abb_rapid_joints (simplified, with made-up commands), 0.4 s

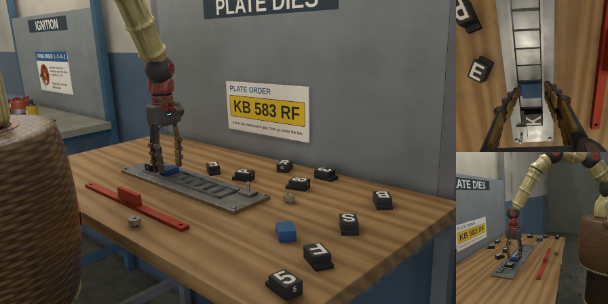R joints -43 40 35 75 0 30 -67, 480 426 54, 0 0 -100, -94 -35 0, 59. Torso joints 415. Base. Camera 188 -857 440, 34 90 -27, 93 -37 -6
MoveAbsJ [-43.4,40.3,34.8,75.2,-0.2,29.6,-67.1], v10, fine, tool0;
g_MoveTo 59.0;
Set_torso [414.6];
Set_base [0.0,0.0,0.0];

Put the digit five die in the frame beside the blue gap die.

MoveAbsJ [-36.4,30.9,38.1,84.7,-0.1,26.0,-59.8], v300, fine, tool0;
g_MoveTo 70.0;
